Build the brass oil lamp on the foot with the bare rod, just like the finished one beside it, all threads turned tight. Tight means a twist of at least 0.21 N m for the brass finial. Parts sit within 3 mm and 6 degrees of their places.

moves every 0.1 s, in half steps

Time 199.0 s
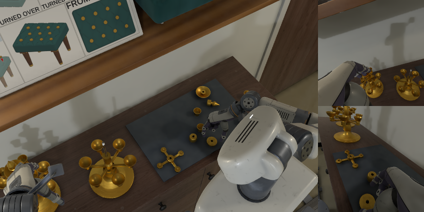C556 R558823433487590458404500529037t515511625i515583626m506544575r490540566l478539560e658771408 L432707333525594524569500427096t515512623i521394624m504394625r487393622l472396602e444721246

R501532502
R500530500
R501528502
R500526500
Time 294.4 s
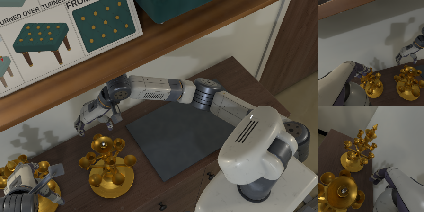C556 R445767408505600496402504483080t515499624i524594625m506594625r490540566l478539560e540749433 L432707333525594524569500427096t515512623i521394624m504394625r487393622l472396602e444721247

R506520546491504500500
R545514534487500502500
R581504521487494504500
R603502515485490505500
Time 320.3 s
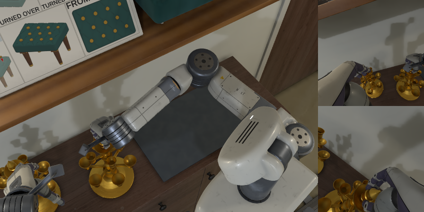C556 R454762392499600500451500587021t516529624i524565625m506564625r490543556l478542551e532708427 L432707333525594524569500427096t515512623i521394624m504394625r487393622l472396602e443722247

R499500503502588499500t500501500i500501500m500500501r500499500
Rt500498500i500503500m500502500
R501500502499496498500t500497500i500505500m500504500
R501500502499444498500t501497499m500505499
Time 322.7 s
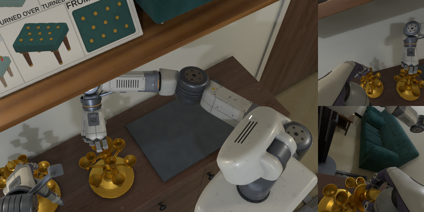C556 R454762393500600500507500400020t515530624i524565625m506564624r490540563l479539557e526724423 L432707333525594524569500427096t515512623i521394624m504394625r487393622l472396602e443722247

R502500499502608499500t502525491i499488496m500491497r500500497l501501497
R502500499500618500500t502523492i498489497e589488588
R500500500500616500500t503521493m500492497r500500497l500500498
R500500500501608502500t503519494i498491498m500492498l500500498
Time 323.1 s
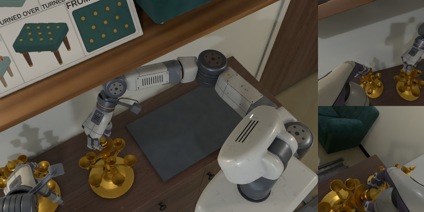C556 R454762393501600500435501424020t515530624i524565625m506564624r491540560l479540554e542722439 L432707333525594524569500427096t515512623i521394624m504394625r487393622l472396602e444721246

R500500500501600502500t503517495i499492498m500493498r499501497l500500498e547440529
R500500500499594503500t502515496i499493498m500495499l500501498
R500502500500592500500t502514496
R500502500500592500500t502512497i499494499m500496499r500501499l500501499e492468488
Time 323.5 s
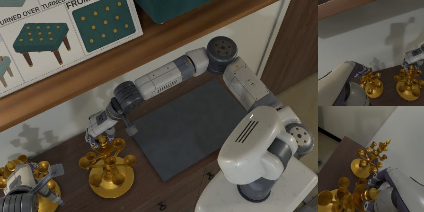C556 R454762393500600500403500476020t515529624i524565625m506565625r490541557l479541552e549710442 L432707333525594524569500427096t515512623i521394624m504394625r487393622l472396602e444721247

R500502500500600500500t502511497r500501499l500501499e474506483
R498502501498608501500t502510497i499494498
R498502501500616500500m500497499r500501499
R498500501500620500500t501510498i499495499r500501499
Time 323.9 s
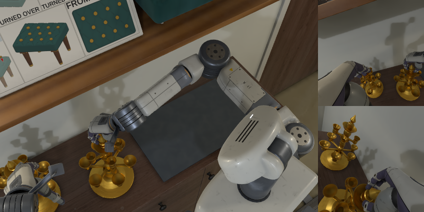C556 R454762393500600499407500537021t516529624i524565625m506564625r490542556l478541551e542709437 L432707333525594524569500427096t515512623i521394624m504394625r487393622l472396602e444721247

R498500501502624499500t501512497i499494499m500497499
R498500501500622500500t501516496i498493498m500495498
R498500501500608500500t502515496
R498500501500584500500t502514496i499495498m499496498
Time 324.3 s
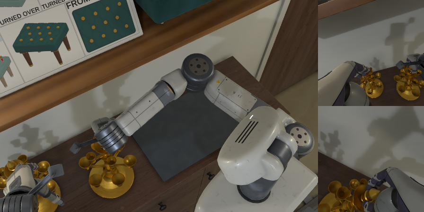C556 R454762393499600500468500595021t515528624i523564625m507564624r490543556l478541551e528708423 L432707333525594524569500427096t515512623i521394624m504394625r487393622l472396602e444721247

R501500502499552498500
R501500502499524498500t503513497m500497499
Rt503514497i499494499m500496499
Rt503515496
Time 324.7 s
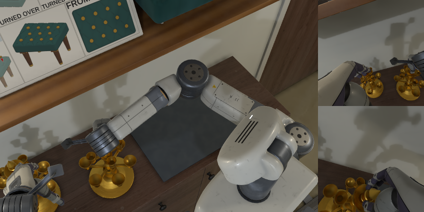C556 R454762392500600500484500599021t515529624i524565625m506564624r490543556l478541551e525710418 L432707333525594524569500427096t515512623i521394624m504394625r487393622l472396602e444721247

R499500503500500500500
R499500503500494500500t501510498i499496499m500497499
R499500503500472500500t500502500i500499500m500499500
R499500503499446498500t500498500i500502500m500502500
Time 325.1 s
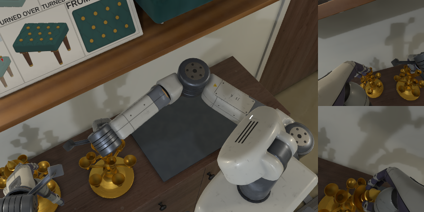C556 R454762393500600501473499596022t516528625i524565625m506564625r490543556l478541551e525709419 L432707333525594524569500427096t515512623i521394624m504394625r487393622l472396602e444721246

R499502503499416498500t500497500i500504500m500504500
R499502503499394498500t499496500i500505500m500505500e562500575
R501502502498382501500i500503500m500503500
R503500501498380501500e574518576
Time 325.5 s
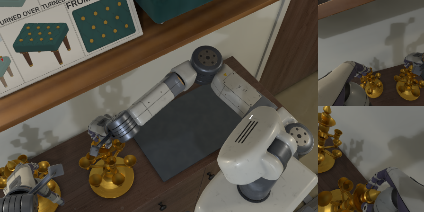C556 R454762393500600501418500557031t516524625i524570625m506569625r490543556l478541551e536710432 L432707333525594524569500427096t515512623i521394624m504394625r487393622l472396602e444722247

R502500499497380499500t499498499m500501500r500499502l500499501
R501500497497384499500t499499499i500501500r500499504l500499503e554524548
R499500498498392501500m500502501r500497505l501497504e541522534
R497498499498398501500r500499506l501499506
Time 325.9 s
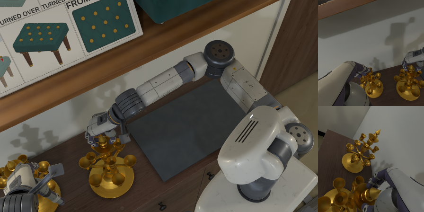C556 R454762393501600501401501486033t515522624i524570625m506570625r490540560l479539554e547714442 L432707333525594524569500427096t515512623i521394624m504394625r487393622l472396602e444721247

R497498499498402501500l500500504
R498500501498402501500r500501503l500500503
R500500500498402501500r500500502l500500502
R500500500498396501500r500500502
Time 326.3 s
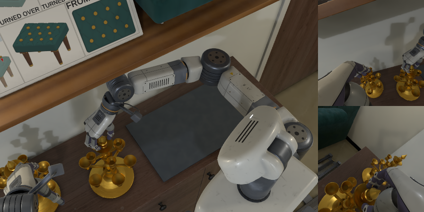C556 R454762393500600500430500428033t515523624i524570625m506571625r490541564l478539558e545723442 L432707333525594524569500427096t515512623i521394624m504394625r487393622l472396602e444721247

R499500498498390501500t500504500i500495500m500495500e436524449
R499500498500382500500r500500501e423496431 Le499500503
R499500498500384500500i500495500m500494500
R499498498500402500500t500503501i500497500e426478411
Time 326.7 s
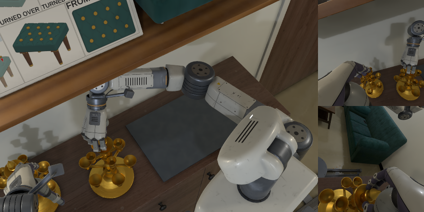C556 R454762393500600500499500400025t515526624i524566625m506566626r490540566l478539559e532725429 L432707333525594523569500427096t515512623i521394624m504394625r487393622l472396602e444721247

R500498500500430500500t500503501m500499500 Le500500500
R501498502503482501500t500504499i500498499m500497499
R501500502503532501500t501515496i499493498m500493497r500500498l501500498
R502502504502576499500t502520493i499490497m500490496r500500497
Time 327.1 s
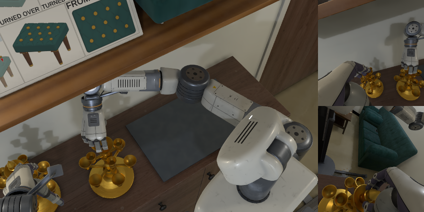C556 R454762393500600501504501400021t514528624i524564625m506563625r490540565l479539558e527723424 L432707333525594524569500427096t515512623i521394624m504394625r487393622l472396602e444721247

R502500504500602500500t502516495i499493498m500493497l501500497
R501500502500614500500i499492498m500492497r500500497e587492585
R501500502501616502500t502512497m500493498r500500497l500500498
R501500502499608503500t502511497l500500498e565448549
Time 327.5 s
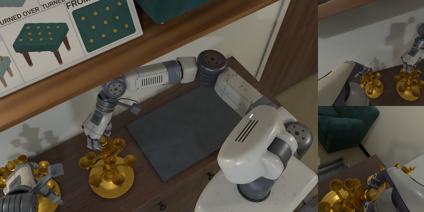C556 R454762393501600501435501424020t515528624i524564625m506563625r490540561l479539555e542722439 L432707333525594524569500427096t515512623i521394624m504394625r487393622l472396602e444721246

R503500501499600503500i498493499r500500497l500501498
R501500502499594503500t502509498i499494499m500494498l500501498
R501500502500592500500t502508498i499495498m500495498r500501497l500501498
R503502501500590500500t502507499i499495499l500501498e497460490
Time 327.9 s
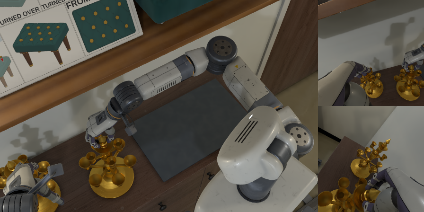C556 R454762393500600500403500476021t515528624i524564625m506563625r490541558l479541553e548709442 L432707333525594524569500427096t515512623i521394624m504394625r487393622l472396602e443722247

R502502499502596499500t501505499i499496499m500496499e478508486
R500502500503608501500r499502499
R500502500501616502500r499501500
R500500500503620501500i499496499m500496499l500500501
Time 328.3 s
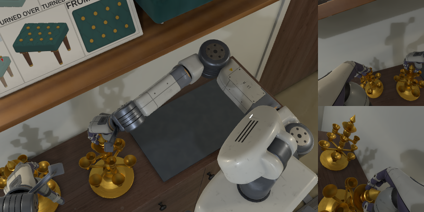C556 R454762393499600499412500547022t515527624i524564626m507563625r490542557l478541552e542708437 L432707333525594523569500427096t515512623i521394624m504394625r487393622l472396602e443722247

R500500500502620499500t501505499m500497499r500500501
R500500500502620499500i499497499r500500501
R500500500502608499500t501502500i500499500m500499500
R500500500502586499500t500501500i500501500m500501500r500500499l500500499
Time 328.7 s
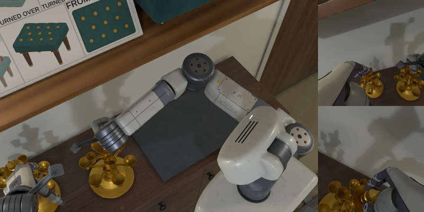C556 R454762393499600500467500595023t515526625i524564626m507563626r490542558l478541553e529708423 L432707333525594524569500427096t515512623i521394624m504394625r487393622l472396602e443722247

R500500500500540500500t500498500i500503500m500503500
R500500500500490500500t501496500i500505500m500505500
R500502500499440498500t501495500i500506500m500507500r500500502l500500502
R501502502499406498500t501498500r500500504l500500503
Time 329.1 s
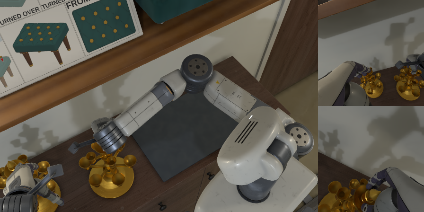C556 R454762393500600500455500589033t515522625i524570625m507570626r490542558l478541553e528709422 L432707333525594524569500427096t515512623i521394624m504394625r487393622l472396602e443722247

R501500502500388500500m500503500r500499503l500499504e566502577
R503500501500380500500t500501500r500497504l501498505
R502500499500380500500r500498504
R500500500500382500500l501499503e563528558
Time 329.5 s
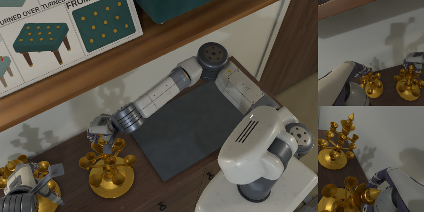C556 R454762393501600501405500531034t515522625i524571625m507571626r490539563l478539558e541711437 L432707333525594524569500427096t515512623i521394624m504394625r487393622l472396602e444721247

R498500501498388501500r500500502e548520541
R498500501498398501500r500500502
R498498501498402501500r500501502l500500501
R500498500498404501500
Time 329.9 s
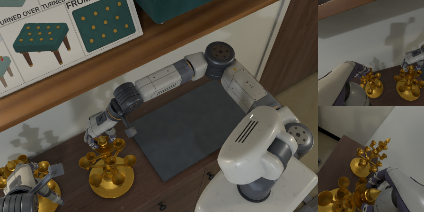C556 R454762393500600501407500463034t515522625i524571625m507571626r490540566l478539559e548716443 L432707333525594524569500427096t515512623i521394624m504394625r487393622l472396602e444721247

R498500501498404501500
R499500498500400500500
R499500498500392500500e444538458
R499500498500386500500t500506500i500495500m500494500e430512442
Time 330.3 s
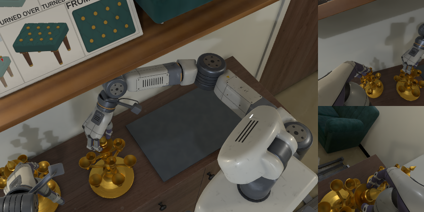C556 R454762393500600500451500413034t515523625i524571625m507571626r490540566l478539560e542726439 L432707333525594523569500427096t515512623i521394624m504394625r487393622l472396602e444721247

R500500500500380500500e417488424
R500498500500390500500t500506500i500494500m500494500
R499498498500412500500t500504499i500498499m499497499
R499500498500450500500t500510497i499495499m499495498r500500498l501500498
